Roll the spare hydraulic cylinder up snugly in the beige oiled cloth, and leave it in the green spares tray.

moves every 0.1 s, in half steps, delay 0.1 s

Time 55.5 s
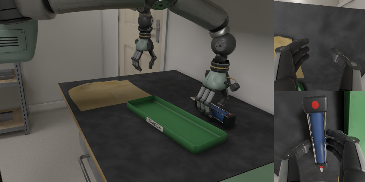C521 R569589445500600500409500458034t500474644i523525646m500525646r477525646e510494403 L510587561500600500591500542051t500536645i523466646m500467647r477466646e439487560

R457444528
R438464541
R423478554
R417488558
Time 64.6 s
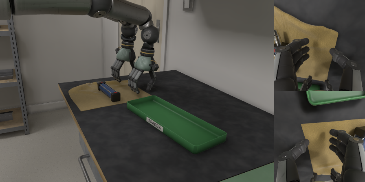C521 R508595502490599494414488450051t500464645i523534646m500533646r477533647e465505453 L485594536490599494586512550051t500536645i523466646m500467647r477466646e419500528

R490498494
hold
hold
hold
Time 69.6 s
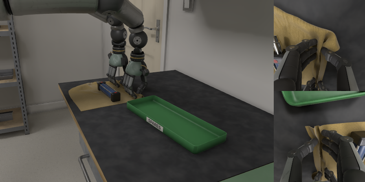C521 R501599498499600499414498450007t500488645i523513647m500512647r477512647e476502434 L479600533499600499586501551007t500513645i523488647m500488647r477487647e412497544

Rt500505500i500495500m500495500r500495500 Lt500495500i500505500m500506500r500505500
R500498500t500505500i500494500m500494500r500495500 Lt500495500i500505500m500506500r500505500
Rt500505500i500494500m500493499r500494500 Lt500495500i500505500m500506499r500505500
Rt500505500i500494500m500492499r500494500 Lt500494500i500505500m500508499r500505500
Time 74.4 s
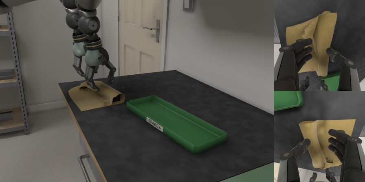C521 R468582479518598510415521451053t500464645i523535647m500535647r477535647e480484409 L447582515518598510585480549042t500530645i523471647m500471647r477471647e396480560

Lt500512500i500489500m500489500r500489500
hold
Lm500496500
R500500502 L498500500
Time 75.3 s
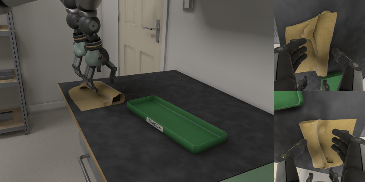C521 R468582479518598510415521451063t500459645i523540647m500540647r477539647e480484409 L448582515518598510585479549064t500542645i523460647m500460647r477460647e396480560

R503500570489500517500 L482498539498500504500e471498527
R502500586487498519500e482500587 L475498565496500506500e452496542
R500504582489498517500e474490589 L468498583496500508500e440500549
R499522560493500514500e476504573 L464496586496500510500e436502549
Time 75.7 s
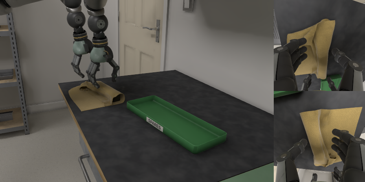C521 R469583493506600503414507450063t500459645i523540647m500540647r477540647e477484426 L444582525514599508585484550064t500542645i523460647m500460647r477460647e386479568

R500540538496500510500 L464494586496500510500e436504543
R499548514 L468494583496500510500e438506539
R500544500 L468496585496500510500e444506531
R500524498 L466498582496500510500e449502526
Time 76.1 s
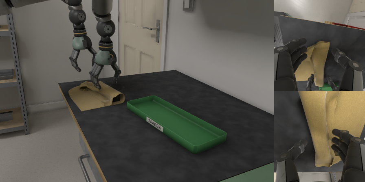C521 R469593501500600500414500449063t500459645i523540647m500540647r477540647e475489434 L435581547506600504586493550064t500542645i523460647m500460647r477460647e372480577

L466496580496500510500e455502520
L473496567496500508500e467504514
L480498547e482504507
R500500496 L489498523500500502500
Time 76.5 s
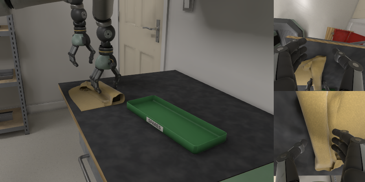C521 R469594501500600500414500449063t500459645i523540647m500540647r477540647e475490434 L430581561501600500587499550064t500542645i523460647m500460647r477460647e363481581

hold
hold
Rt500502500i500498500m500498500r500498500
R498498498t500505500i500495500m500495500r500495500
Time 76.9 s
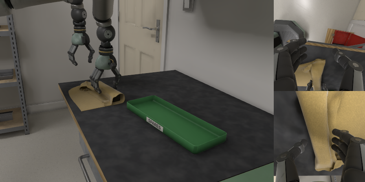C521 R469594501500600500414500450063t500459645i523540647m500540647r477539647e475490434 L429581562500600500587500550064t500542645i523460647m500460647r477460647e363481581

Rt500509500i500491500m500491500r500491500
Rt500511500i500489500m500489500r500489500
Rt500512500i500488500m500488500r500488500
Rt500505500i500496500m500497500r500498500
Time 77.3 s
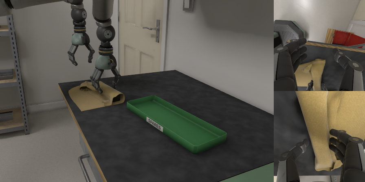C521 R469594501500600500414500449042t500469645i523529647m500529647r477530647e475490434 L429581562500600500587500550064t500542645i523460647m500460647r477460647e363481581

Rt500510497i500495498m500495498r500493498
Rt500521493i500490497m500488497r500486496
Rt500531487i500484495m500483495r500480494
Rt500530488
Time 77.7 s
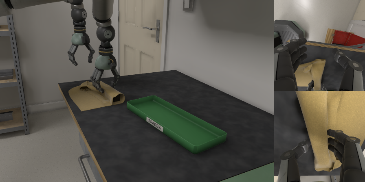C521 R469594501500600500414500449039t500471645i523527646m500528647r477530647e475490434 L429581562500600500587500550064t500542645i523460647m500460647r477460647e363481581

hold
Rr500480495
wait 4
R500496496 L500496496
hold
hold
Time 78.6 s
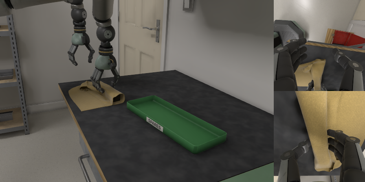C521 R469594500500600500414500449039t500471645i523526646m500528647r477530647e475490434 L429581562500600500587500550064t500542645i523460647m500460647r477460647e363480581

hold
R500494496506502490500
R498492496511502481500
R496490496515500473500 L500498496
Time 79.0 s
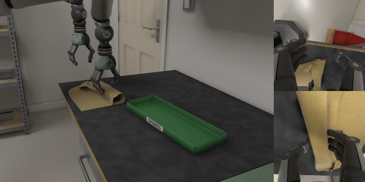C521 R469594500507600504414508450039t500471645i523526646m500528647r477530647e476489432 L429581562500600500587500550064t500542645i523460647m500460647r477460647e363480581

R496490498520500469500
R496492498520500467500
R496494496520500467500 L498498498
R496498496520500465500
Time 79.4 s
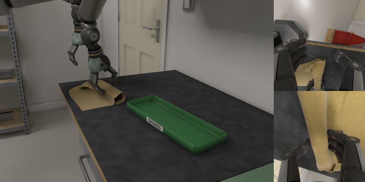C521 R469593500531593518419536453039t500471645i523527646m500528647r477530647e476488431 L429581562500600500587500550064t500542645i523460647m500460647r477460647e363480581

R500500496520502465500e486500531
R500502496520502465500
R502506498520502465500t500527489i500485496m500484496r500482495
R500508496520502465500t500524491i500487497m500486497r500484496
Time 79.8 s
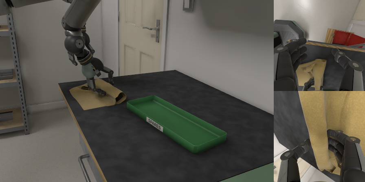C521 R469593500553579531432561461039t500471645i523527646m500528646r477529647e472489439 L429581562500600500587500550064t500542645i523460647m500460647r477460647e363481581

R500508496518500469500t500523492i500488497m500487497r500485497e460520572
R498506496511500481500t500518495i500491498m500490498r500488498e467512554
R498504494502502494500t500507498i500498499m500497499r500495499
R490502490494502508500t500496500i500505500m500504500r500502500
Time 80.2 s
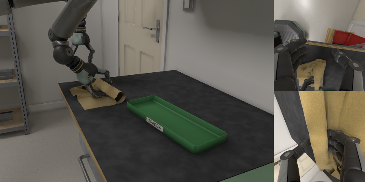C521 R468594500563568537441573466039t500471645i523527646m500528647r477529646e467492449 L429581562500600500587500550064t500542645i523460647m500460647r477460647e364480581

R481500485489500517500t500498500i500503500m500502500r500501500
R475498483487500521500t500495500i500506500m500506500r500504500
R473496483487500523500t500497500i500502500m500502500r500502500
R473496485487500523500t500495500i500504500m500505500r500504500
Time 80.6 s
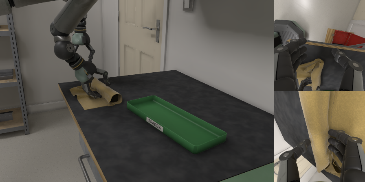C521 R463594497552580530431560460048t500467645i523532646m500532646r477532647e470489443 L429581562500600500587500550064t500542645i523460647m500460647r477460647e363480581

R477496485487500523500t500498500i500501500m500502500r500502500
R488486491485500525500t500496500i500505500m500505500r500505500
R500474498485498525500t500493500i500507500m500507500r500507500
R514474507487498525500t500494500m500506500
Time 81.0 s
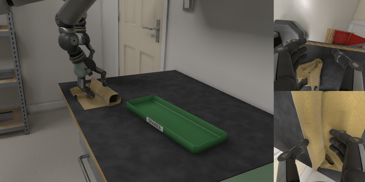C521 R460591495534592520421540454059t500461645i523537646m500538646r477538647e474485434 L429581562500600500587500550064t500542645i523460647m500460647r477460647e363480581

R523480513487500525500t500496500e509488470
R529494517485500525500
R527508515483500527500
R518514509483500529500
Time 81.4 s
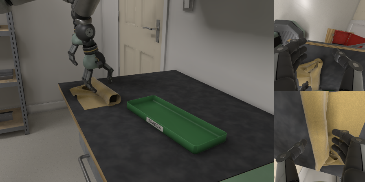C521 R465590498518598509415520451064t500459645i523539646m500540646r477540646e475485431 L429581562500600500587500550064t500542645i523460647m500460647r477460647e363480581

R510514504485500527500
R502512500489500521500
R498510498493500514500
R498506498498500506500
